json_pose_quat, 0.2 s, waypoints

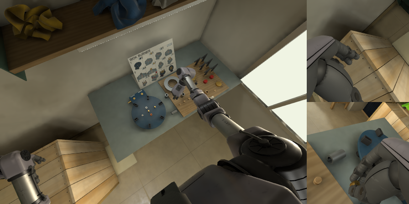R 423 -389 101, 1 0 -100, -38 92 0, 4, tips 15 37 124, 21 57 126, 5 56 125, -12 43 55, -28 40 51. L 410 524 292, -54 22 -81, -84 -14 52, 96, tips 15 12 123, 26 -105 124, 5 -106 125, -16 -106 122, -40 -102 103. Base. Camera 208 -29 943, 31 -19 -93, -53 -85 0
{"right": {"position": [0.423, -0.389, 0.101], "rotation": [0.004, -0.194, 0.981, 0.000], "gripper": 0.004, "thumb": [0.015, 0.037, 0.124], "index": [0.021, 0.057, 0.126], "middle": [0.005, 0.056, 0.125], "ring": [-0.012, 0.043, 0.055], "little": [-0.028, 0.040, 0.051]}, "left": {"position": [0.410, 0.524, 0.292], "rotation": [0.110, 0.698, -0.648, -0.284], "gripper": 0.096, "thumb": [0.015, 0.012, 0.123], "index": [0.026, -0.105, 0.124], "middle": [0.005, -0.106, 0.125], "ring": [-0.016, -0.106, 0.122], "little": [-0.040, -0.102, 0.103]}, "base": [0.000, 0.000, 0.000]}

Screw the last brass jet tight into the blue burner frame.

{"right": {"position": [0.421, -0.381, 0.102], "rotation": [0.003, -0.268, 0.963, 0.002], "gripper": 0.000, "thumb": [0.017, 0.051, 0.119], "index": [0.020, 0.048, 0.123], "middle": [0.005, 0.050, 0.123], "ring": [-0.012, 0.042, 0.056], "little": [-0.027, 0.039, 0.052]}}
